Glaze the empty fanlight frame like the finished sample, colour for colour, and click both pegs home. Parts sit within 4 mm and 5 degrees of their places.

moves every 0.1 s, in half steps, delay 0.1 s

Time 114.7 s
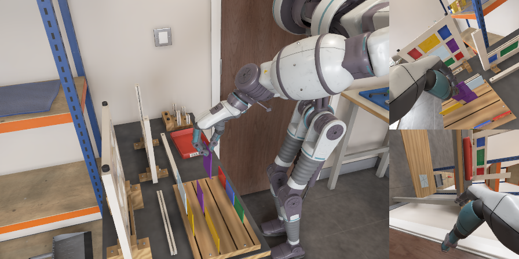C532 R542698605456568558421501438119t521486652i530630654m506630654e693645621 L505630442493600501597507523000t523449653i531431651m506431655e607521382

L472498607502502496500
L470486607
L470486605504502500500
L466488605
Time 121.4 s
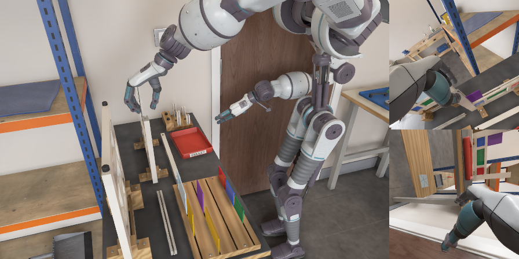C532 R542699605456568558421502438119t521486652i530630654m506630654e694644621 L457611474495600506597503524032t521468653i530416655m506416655e566507405

L571540431506496500500e578544428
L563558437e565552439
L559568441
L557572443
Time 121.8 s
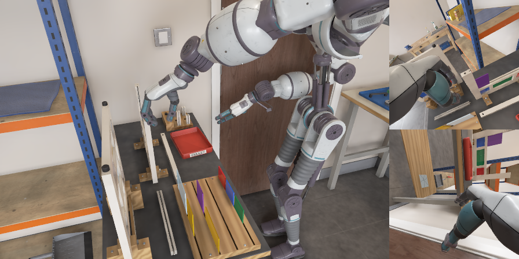C532 R542699605456568558421501438119t521486652i530630654m506630654e694644621 L472620459494599509597504526032t521468653i530416655m506416655e581518391

L557574443
L557574443
L559574443
L557574443
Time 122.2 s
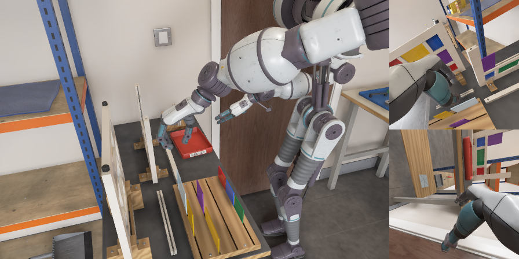C532 R542699605456568558421502438119t521486652i530630654m506630654e694644621 L484636447494599509597503526032t521468653i530416655m506416655e594530383

L555572443
L555574445
L547572453502498500500e544536483
L537570463e520522492
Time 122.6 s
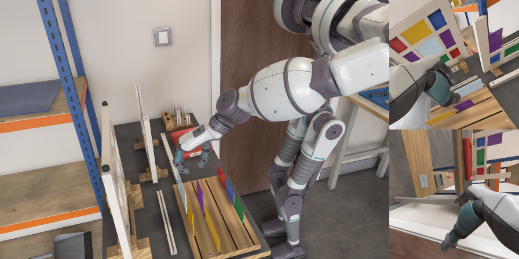C532 R542699605456568558421502438119t521486652i530630654m506630654e694644621 L496652435494599509597503526032t521468653i530416655m506416655e606540378

L520558480e500518498
L506542494e482504504
L502526500e476490506
L498510500e482488506
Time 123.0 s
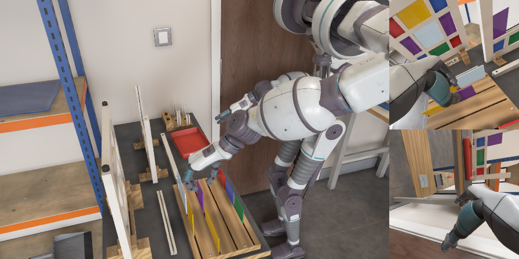C532 R542699605456568558421502438119t521486652i530630654m506630654e694645621 L500664431494599510596503527032t521468653i530416655m506416655e604541378

hold
hold
hold
hold
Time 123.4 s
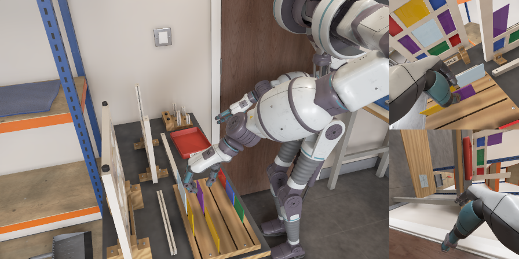C532 R542699605456568558421502438119t521486652i530630654m506630654e694645621 L500664431494599510596503527032t521468653i530416655m506416655e602541378

hold
L500508502
L500516504
L500524502e474500507
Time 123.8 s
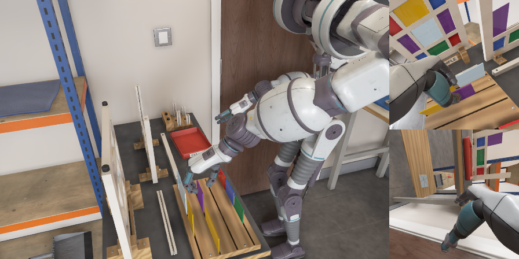C532 R542699605456568558421502438119t521486652i530630654m506630654e694645621 L500666432494599510596503527032t521468653i530416655m506416655e601542379

L500526502e468492509
L500524502498502500500
L500518500
L500510500500500500500
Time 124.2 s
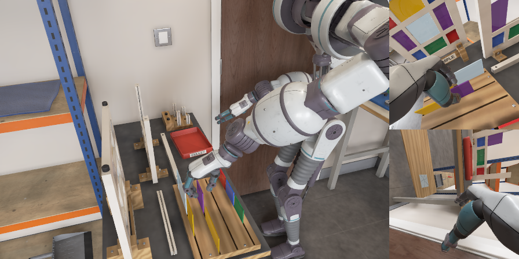C532 R542699605456568558421502438119t521486652i530630654m506630654e694645621 L500671432494599509597503526032t521468653i530416655m506416655e596541380

hold
hold
hold
Lt499488500i501508500m499508501
Lt500484499i501516495
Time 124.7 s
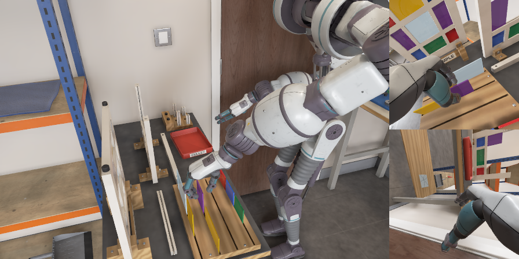C532 R542699605456568558421502438119t521486652i530630654m506630654e694644621 L500671432494599510596503526032t521468653i530416655m506416655e596542380

Lt501483498i500516495m500508501
Lt503483497i499515494m500510499
Li499512496
Lt503483496i499513495m500506499
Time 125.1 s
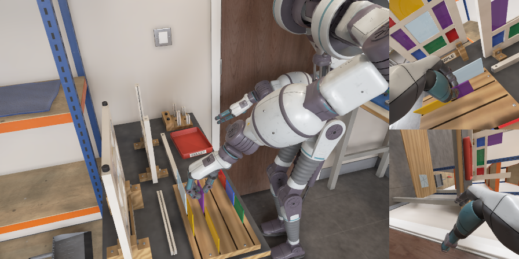C532 R542699605456568558421502438119t521486652i530630654m506630654e694644621 L500672432494599510596503526002t522451652i530432651m505428655e596542380

Lt504478493i499514493
Lt504475491i499515493m501503499
Li500515493m501505498
Lm501507497
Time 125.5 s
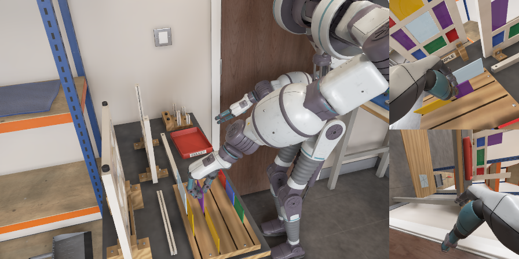C532 R542699605456568558421502438119t521486652i530630654m506630654e694644621 L500671432494599509596503526000t522449653i530431651m506430656e596541380

Lm501509496
hold
L500498500
L500484500t504477491m499502499
L498466502m498503498
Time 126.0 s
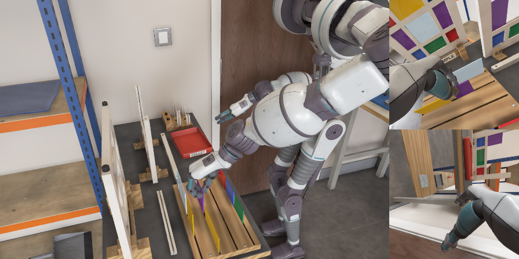C532 R542699605456568558421502438119t521486652i530630654m506630654e694644621 L500670432494599509596503526000t523449653i531431651m507430655e597541380

L496446508t503477491m498505497
L494432520m499507496
L483426544500502498500m501509495
L475430567t503477491m502511495
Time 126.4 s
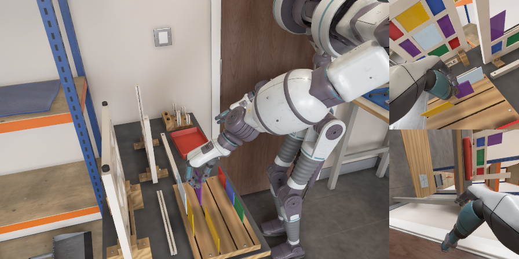C532 R542698605456568558421502438119t521486652i530630654m506630654e694645621 L498657436494599510597503526000t522449653i531431651m504430655e598533381

L464440583500502496500e429440539
L460452591e413442548
L458460597500502498500
L460470599500502496500
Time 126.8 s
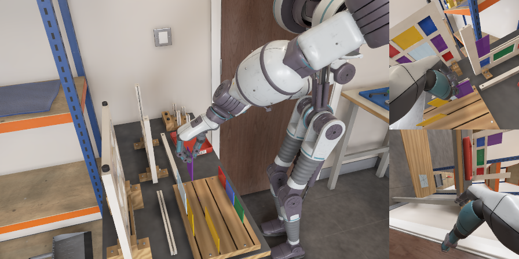C532 R542699605456568558421502439119t521486652i530630654m506630654e694644621 L490646455497599510597501525000t523449653i531431651m505431655e581521390

L458466601500504496500
L456470599
L452472597500502498500
L448476595502502498500
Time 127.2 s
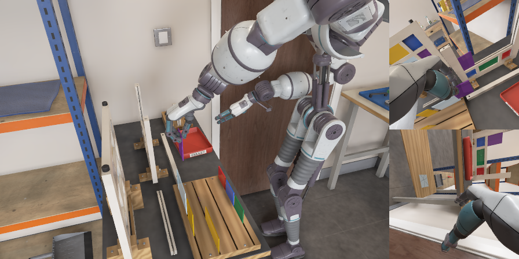C532 R542699605456568558421502439119t521486652i530630654m506630654e694645621 L481639477499600509597499523000t523449653i531431651m505431655e562514405

L442476595e429490569
L438480591500502498500e435508559
L434484589e439524551
L432486585502502500500e443538545
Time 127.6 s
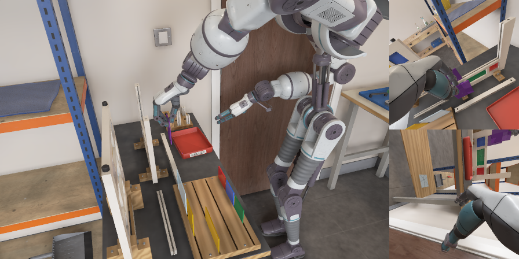C532 R542699605456568558421502439119t521486652i530630654m506630654e694645621 L468635497501600510598497522000t523450653i531431651m505431655e547514418

L428488585502502500500e447568529
L432488577e456596513
L459494543500502500500e476574502
L486496512e494530496
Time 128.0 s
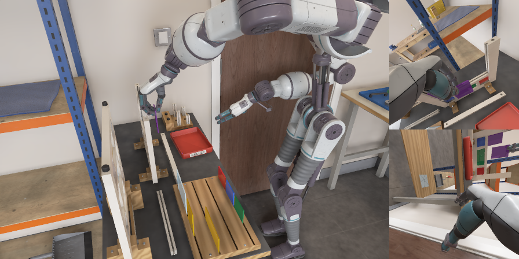C532 R542699605456568558421502438119t521486652i530630654m506630654e694645621 L455633512503599510598495520000t523450653i531431651m505431655e537529423

L500496498502500502500
L504500498
hold
hold
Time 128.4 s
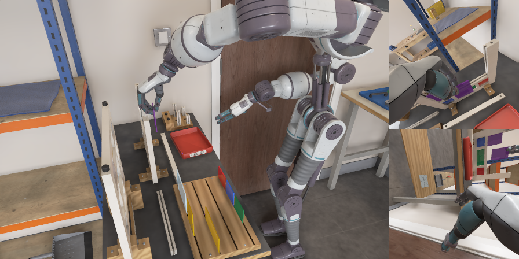C532 R542698605456568558421501438119t521486652i530630654m506630654e694645621 L455632512502599511598496520000t523450653i531431651m505431655e538530423

hold
hold
L512496488
L526494477
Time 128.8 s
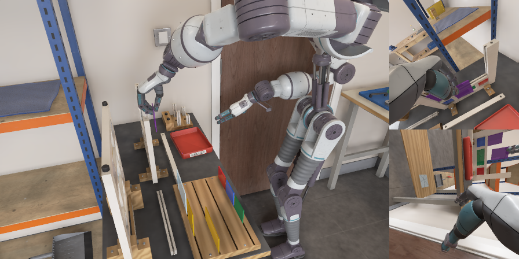C532 R542699605456568558421502438119t521486652i530630654m506630654e694644621 L455633511502599510598496520000t523450653i531431651m505431655e538530422

L545490457
L561488441e553474447
L569486429e565460445
L574486427
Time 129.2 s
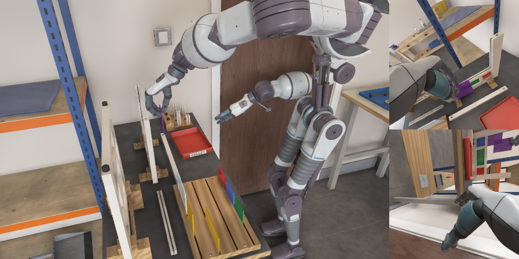C532 R542699605456568558421502438119t521486652i530630654m506630654e694644621 L467631500501599511598497520000t523450653i531431651m505431655e549525411

L572486427e579470442
L572490425e579468448
L568488423e587480442
L568492421
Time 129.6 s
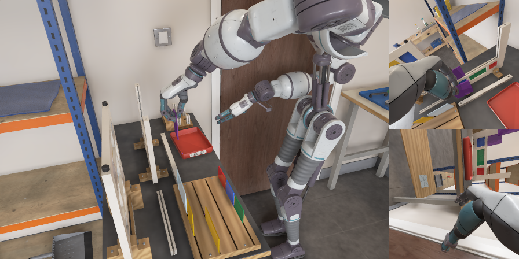C532 R542699605456568558421502438119t521486652i530630654m506630654e694644621 L483628484501599511598497520000t523450653i531431651m505431655e567520398

L566488419
L566488417
L566492419
L566492421
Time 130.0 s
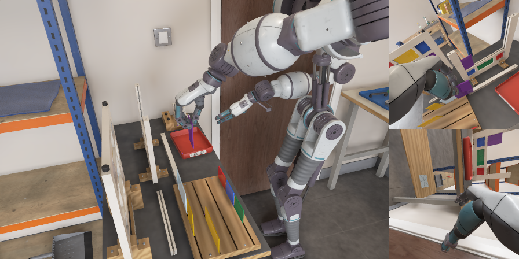C532 R542699605456568558421502438119t521486652i530630654m506630654e694644621 L497626466501599511598497520000t523450653i531431651m505431655e592525385

L564490423
L557492429
L543494447
L527496467
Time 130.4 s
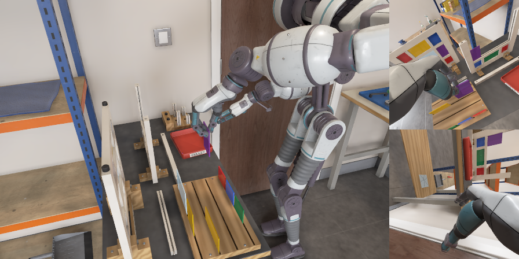C532 R542699605456568558421501438119t521486652i530630654m506630654e694644621 L509624452501599511598497520000t523450653i531431651m505431655e618538376

L512498484
L504500494
hold
hold
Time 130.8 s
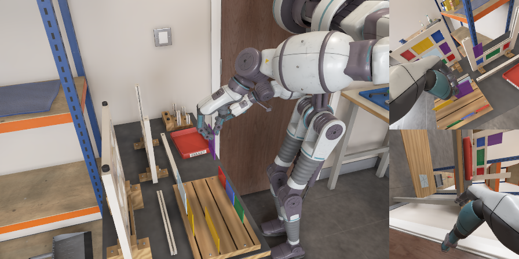C532 R542699605456568558421502438119t521486652i530630654m506630654e694644621 L511624449502599510598496520000t523450653i531431651m505431655e622541375

L500498498
hold
hold
hold
L500498496
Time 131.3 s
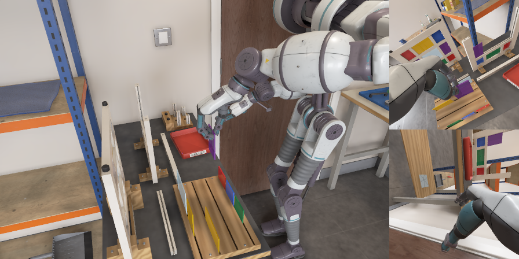C532 R542699605456568558421502438119t521486652i530630654m506630654e694644621 L511624449502599510598496520000t523450653i531431651m505431655e622541375

L502498488500498502500
L504496482
L506496478500496502500
L505494474
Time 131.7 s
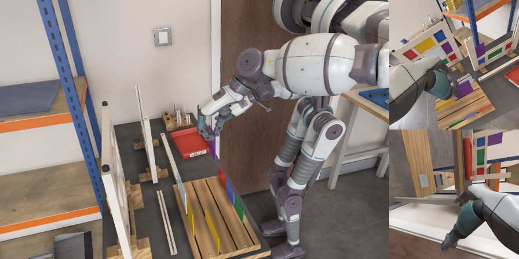C532 R542699605456568558421502438119t521486652i530630654m506630654e694644621 L512623446500599510597497522000t523450653i531431651m505431655e627545375

L507496472500496502500e530526499
L507496472500496502500
L507496474500496502500
L508500476500496502500
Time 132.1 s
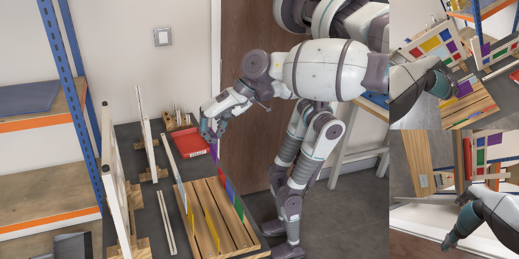C532 R542699605456568558421502438119t521486652i530630654m506630654e694644621 L513622440499599510597499525000t523450653i531431651m505431655e634553374

L506500480502496502500
L504500484504498502500e534564505
L502502490504500502500e528576507
L500504498504500504500e520584510
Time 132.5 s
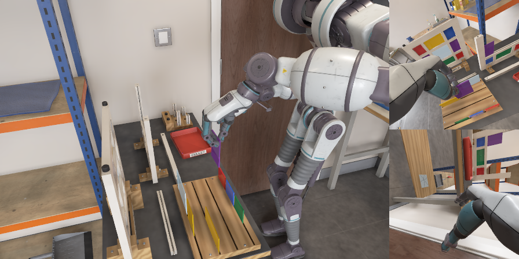C532 R542699605456568558421502438119t521486652i530630654m506630654e694645621 L514622436497599513596500526000t523450653i531431651m505431655e641566375

L500506504504502504500e514576512
L496506510506504502500e508572512
L492504516506504502500e498570514
L490504520506506502500e492568516
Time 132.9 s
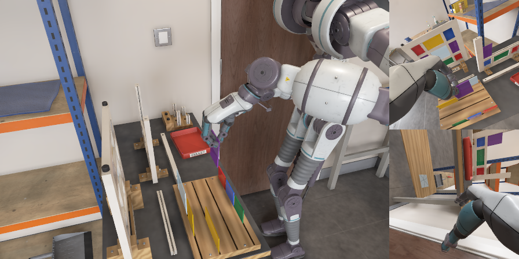C532 R542699605456568558421502438119t521486652i530630654m506630654e694645621 L513623438495598517597501524000t523450653i531431651m505431655e642582378

L489504526506508504500e490566518
L489502528506506504500e486564520
L487500528504506504500e482556518
L487498528504508502500e480546516
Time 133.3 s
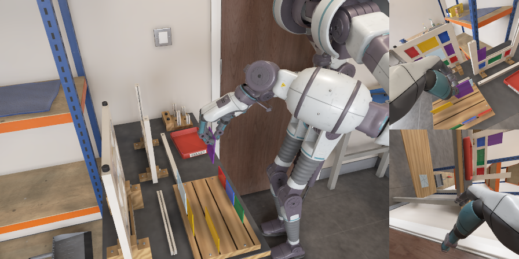C532 R542698605456568558421502438119t521486652i530630654m506630654e694645621 L511624444493598520598503520000t523450653i531431651m505431655e639595382

L489500526504508502500e484538514
L490496522e484532512
L494500518502504502500e486526512
L494498512502504502500e492518508
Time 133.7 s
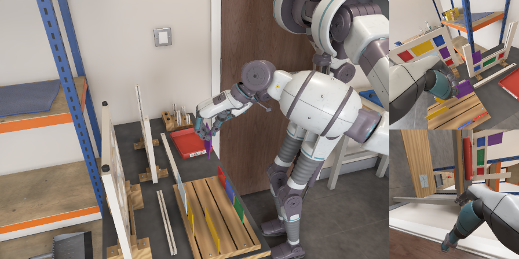C532 R542699605456568558421502438119t521486652i530630654m506630654e694645621 L509623449493597522599504515000t523450653i531431651m505431655e635602384

hold
hold
L498498502
L492498514
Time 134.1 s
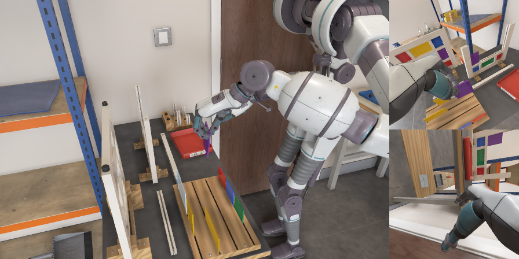C532 R542699605456568558421502438119t521486652i530630654m506630654e694645621 L508624450493597523599504514000t523450653i531431651m505431655e635603385

L483500530e464526511
L469500547e433556531
L457500563498500498500e409568540
L444498573
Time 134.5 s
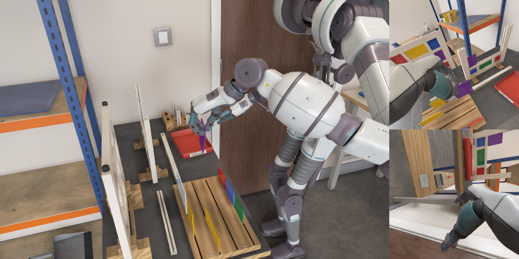C532 R542698605456568558421502438119t521486652i530630654m506630654e694645621 L502624459493597523599503514000t523450653i531431651m505431655e622613390

L436500581498498498500
L432500585498498498500
L432498587496500498500
L430500585496500498500
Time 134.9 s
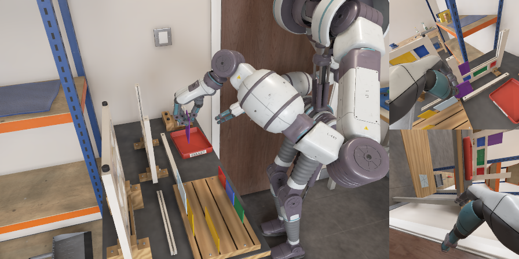C532 R542699605456568558421502439119t521486652i530630654m506630654e694645621 L488624476495598521599501515000t523450653i531431651m505431655e596624403

L430502585496498498500
L430502583496498498500
L430502583496498498500
L430502583496498498500
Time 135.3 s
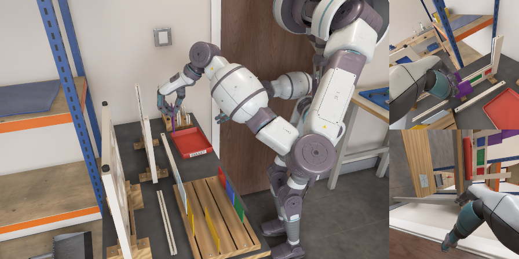C532 R542699605456568558421502439119t521486652i530630654m506630654e694645621 L472624494498598518599499516000t523450653i531431651m505431655e573628419

L430504583494498498500
L428506581494498496500
L428510581496498496500
L428516579496498498500
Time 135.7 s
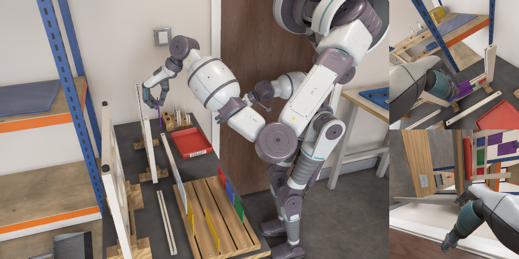C532 R542699605456568558421502439119t521486652i530630654m506630654e694645621 L457626511501599514598496518000t523450653i531431651m505431655e554627437

L428520577496498500500
L433526571496498498500e449486567
L439532561496498498500
L455534541
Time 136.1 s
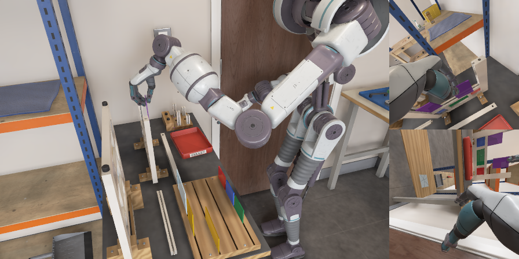C532 R542699605456568558421502439119t521486652i530630654m506630654e694645621 L442631526504599511598494519000t523450653i531431651m505431655e542624453

L474534519
L488526504
L496516498
L498506498
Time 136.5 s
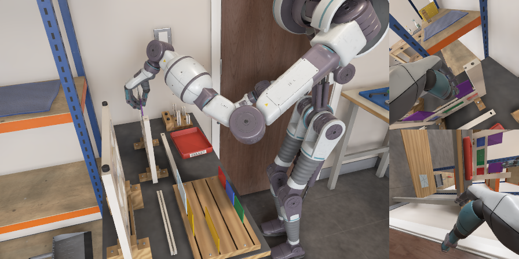C532 R542699605456568558421502438119t521486652i530630654m506630654e694645621 L438636529503599510598495520000t523450653i531431651m505431655e541625456

hold
hold
hold
hold
L502504502500494502500
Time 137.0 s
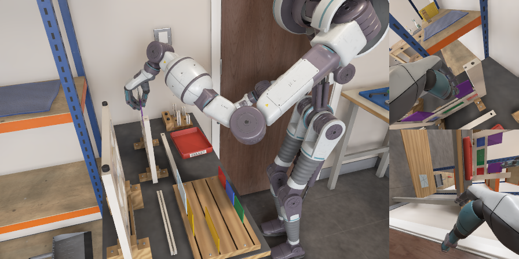C532 R542699605456568558421502438119t521486652i530630654m506630654e694645621 L438637529503599511598495520000t523450653i531431651m505431655e541625456

L502508504500490502500
L500510506500492502500
L500508502
L500510500
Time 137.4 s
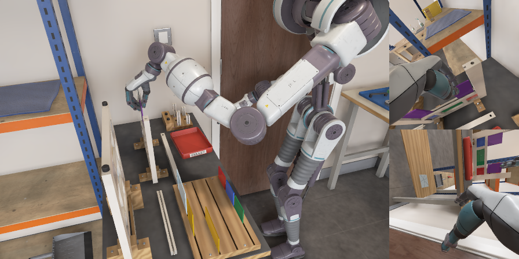C532 R542699605456568558421502438119t521486652i530630654m506630654e694644621 L438638530501599511597496525000t523450653i531431651m505431655e542627457

L500508498
L500508500
L500506502
L500504504502500500500
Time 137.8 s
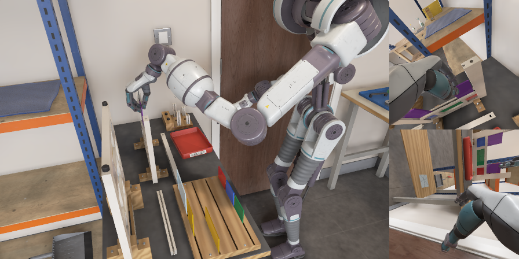C532 R542699605456568558421502438119t521486652i530630654m506630654e694644621 L438640530501599511597496525000t523450653i531431651m505431655e543627457

L498502504
L498502506502500500500
L498502506
L498500506504500502500
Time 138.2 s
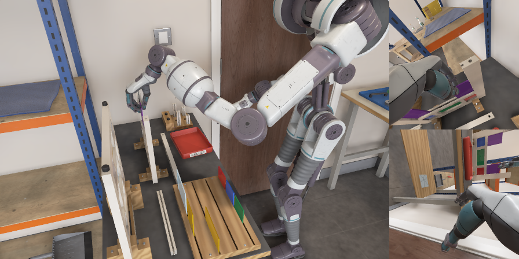C532 R542699605456568558421502438119t521486652i530630654m506630654e694645621 L438641531501599512597496525000t523450653i531431651m505431655e543628458

L498500506
L500502506
L500502504502500500500
hold
